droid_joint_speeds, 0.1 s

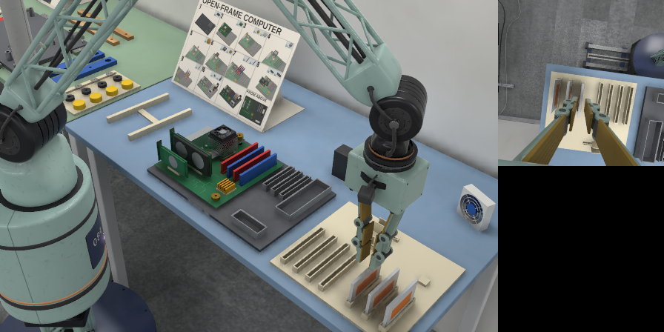R joints 19 36 100 0 44 -64, 763 -251 905, 0 0 -100, -71 71 0, 19. Torso joints 20. Base. Camera 521 -1058 1744, 0 79 -61, 100 0 1

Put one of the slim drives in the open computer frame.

[0.00, 0.04, 0.01, 0.00, -0.04, 0.00, 0.89, 0.000, 0.000, 0.000, 0.00]
